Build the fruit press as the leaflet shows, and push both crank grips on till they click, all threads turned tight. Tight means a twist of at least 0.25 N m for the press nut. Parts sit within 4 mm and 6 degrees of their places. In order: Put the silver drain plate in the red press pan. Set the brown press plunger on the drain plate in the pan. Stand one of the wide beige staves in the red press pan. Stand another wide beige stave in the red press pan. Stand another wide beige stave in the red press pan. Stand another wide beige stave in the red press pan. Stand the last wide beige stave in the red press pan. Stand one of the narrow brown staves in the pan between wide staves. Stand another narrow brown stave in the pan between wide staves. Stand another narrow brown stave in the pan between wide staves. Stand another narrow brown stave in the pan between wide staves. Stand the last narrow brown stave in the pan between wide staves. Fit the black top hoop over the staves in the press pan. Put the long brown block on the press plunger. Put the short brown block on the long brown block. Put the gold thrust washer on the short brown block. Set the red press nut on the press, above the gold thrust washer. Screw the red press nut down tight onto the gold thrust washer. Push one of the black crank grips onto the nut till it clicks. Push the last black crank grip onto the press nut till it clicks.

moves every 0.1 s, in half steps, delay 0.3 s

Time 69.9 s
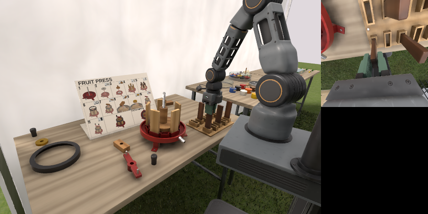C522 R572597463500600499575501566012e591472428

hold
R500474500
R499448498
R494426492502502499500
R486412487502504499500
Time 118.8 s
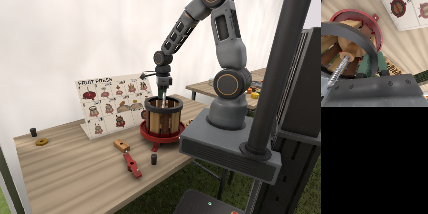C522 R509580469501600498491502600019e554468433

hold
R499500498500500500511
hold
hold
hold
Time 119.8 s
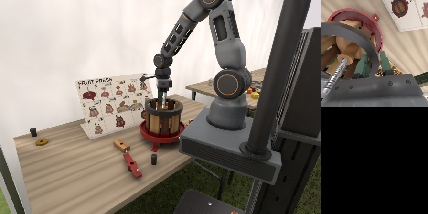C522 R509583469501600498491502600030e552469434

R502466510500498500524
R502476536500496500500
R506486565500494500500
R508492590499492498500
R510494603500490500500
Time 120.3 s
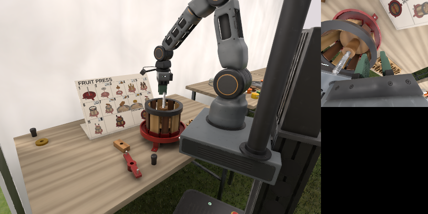C522 R509573471500600498490502599030e557467430

R509496607500490500500
R510498609502490499500
R508500610502492499500
R507500608502492499500
R509504607502490499500
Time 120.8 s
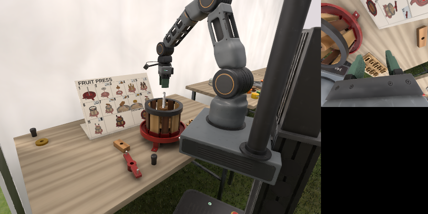C522 R511571497501600497481503598054e553471442

R510508609501490502500
R509516607501490502500
R508526603502492499500
R505542598502492499500
R505556592503490501500
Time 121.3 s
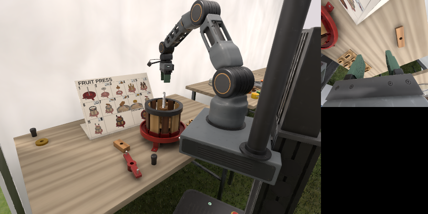C522 R515573530500600498472503596054e549485464

R507572582503490501500
R505584567501492502500
R503594551500492500500
R500600539502490499500
R499598527503490501500
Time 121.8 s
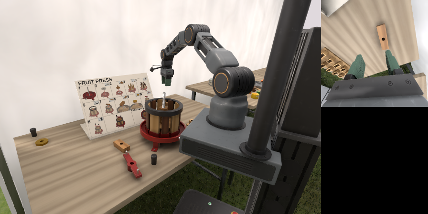C522 R517590554500600498464502593054e547508482

R498592516503492501500
R499572507503494501500
R498550501
R498524501500498500500
hold
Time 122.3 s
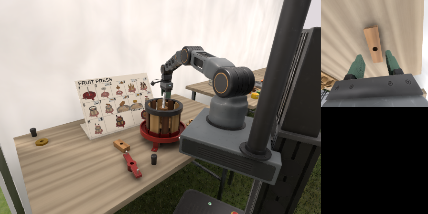C522 R517613560501600498457502590054e546528488

hold
hold
R500510500
R499522498501500502472
R499524498
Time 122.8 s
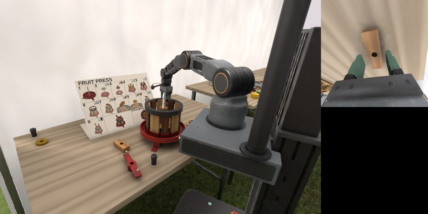C522 R517618560501600499455502589054e545533489

R500518500
R500512500
hold
hold
hold
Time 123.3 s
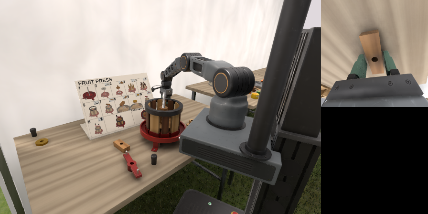C522 R517622560500600499455501589039e545536489

hold
R500476500
R500448500
R500420500
R500404500500498500500
R499394498500496500500
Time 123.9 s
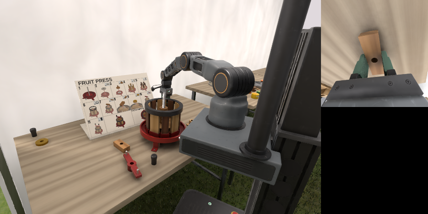C522 R517617560500600499455501589035e545532489

R500392496500494500500
R499394487499494498500
R499396478499494498500
R499400463500494500500
R498406451500496500500
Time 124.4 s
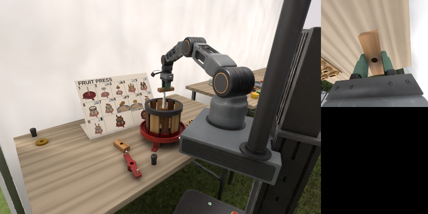C522 R517592559500600500452500588035e547517485

R497416438500496500500
R496428425498494501500
R495440413497494499500
R494450407499496498500
R494464400500496500500
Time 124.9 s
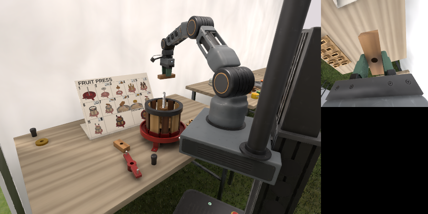C522 R516567547500600500448500585035e549495474

R494474396498494501500
R494482396498494501500
R493488394499494498500
R495496393499494498500
R495500393498494501500
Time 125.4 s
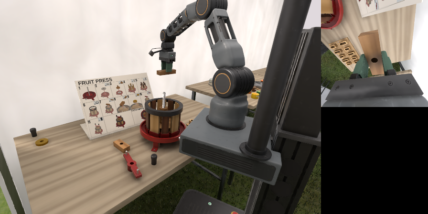C522 R515555520500600500444500583035e553476453

R493502394498496501500
R493502392498496501500
R493502392498494501500
R495504393500494500500
R495506393500496500500
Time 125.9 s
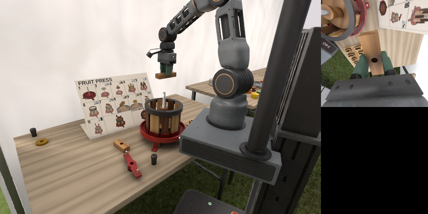C522 R513554491500600500440500580035e560467433

R493508394497496499500
R494510400497494499500
R494514411
R496518434498496501500
R495518459
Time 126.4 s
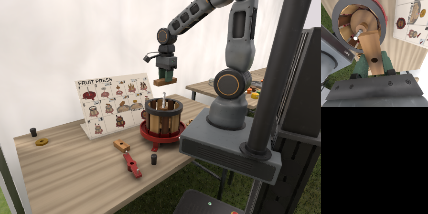C522 R512556461501600500436501577035e570464419

R497512482
hold
hold
hold
R497510499
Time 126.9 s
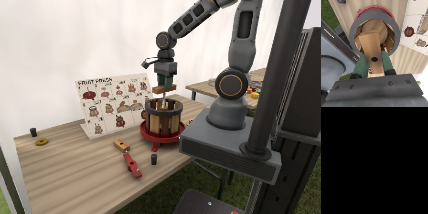C522 R511559449501600499434501575035e574464416

R497522499
R498538501
R500552500
R500564500501500502500
R500568500
R500554500
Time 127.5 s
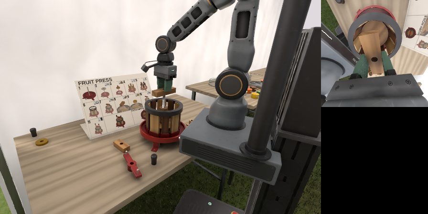C522 R511564449501600499434501575035e571464418

R500534500
R500514500
R500504500
hold
hold
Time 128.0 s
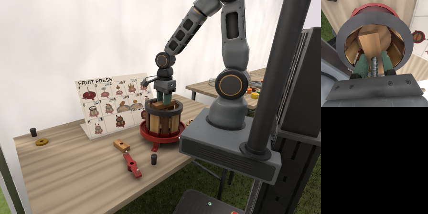C522 R511579449500600500434500575035e560465423

R500500500500500500513
hold
hold
hold
hold
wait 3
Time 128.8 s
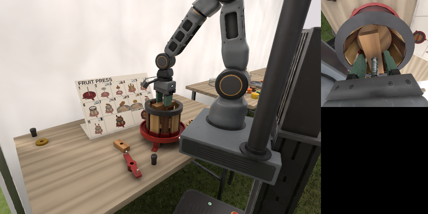C522 R511580449500600500434500575048e560466423

R500478500
R500456500500502500506
R499454498500508500500
R492466497500514500500
R472480486500520500500
R452488475500526500500
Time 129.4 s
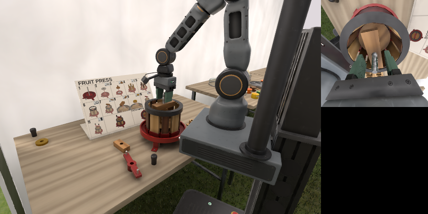C522 R511573449500600500436500577048e566464420

R437492466500532500500
R431494462498536501500
R431498460498538501500
R431500462500538500500
R429504463500536500500
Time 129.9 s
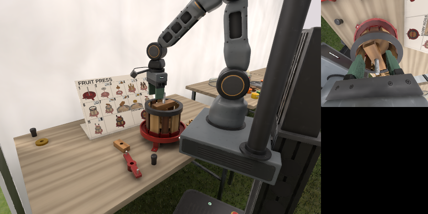C522 R499569443500600500455500589054e562465420

R431510462498536501500
R435522465498536501500
R440536467500536500500
R448552470500538500500
R455562476501538502500
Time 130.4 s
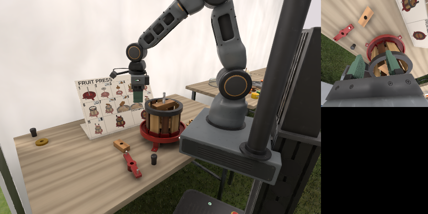C522 R480571432500600500489500599054e548468421

R464568483499536503500
R472572486499536503500
R481574491500536500500
R483576492500536500500
R489578494500538500500
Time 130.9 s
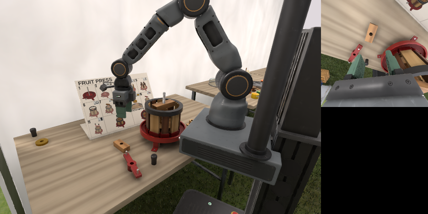C522 R467587425500600500524500597054e531477420

R491578495500536500500
R495574498501534502500
R497566499501530502500
R499550498498524501500
R500534500498516501500
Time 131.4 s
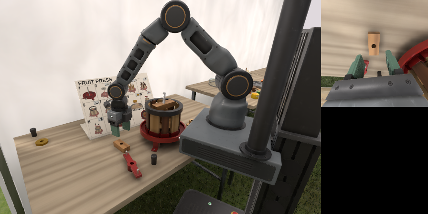C522 R464608424501600500556499583054e516489420

R501518502500508500500
hold
hold
hold
R500510500
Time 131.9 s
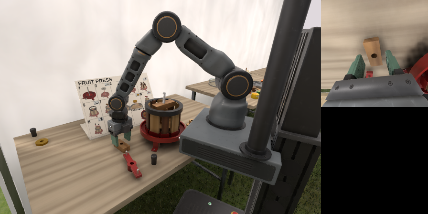C522 R464618423501600500569499572054e510497420

R500522500500500500472
R497526499
R499522498
R500512500
hold
hold
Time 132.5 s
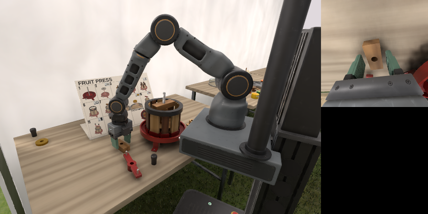C522 R463623423501600500569499572053e508501420

hold
hold
hold
R500478500
R500452500
R500426500
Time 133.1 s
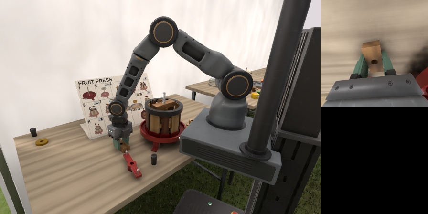C522 R463624423501600500569500572035e507501420

R500408500500502500500
R503398501
R503396501500502500500
R505398502
R509398505500502500500
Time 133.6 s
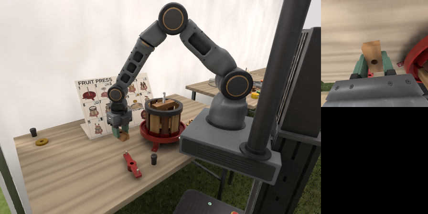C522 R463606423500600500570500572035e515491420

R515400509500504500500
R520402511
R531406515499502498500
R543412523499502498500
R556426533500502500500
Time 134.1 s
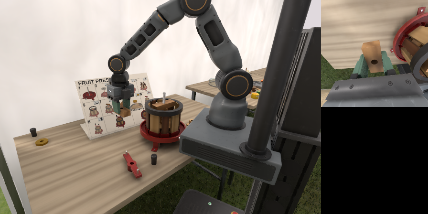C522 R467575425500600500571500570035e535474419

R569442540500504500500
R581462546
R586482548501502497500
R589498551501502497500
R589506551
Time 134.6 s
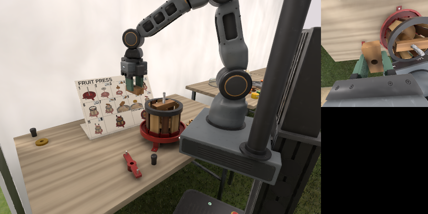C522 R481557433499600499573501568035e553467420

R585510546502502499500
R574516540502504499500
R552522530
R529522518
R512516508
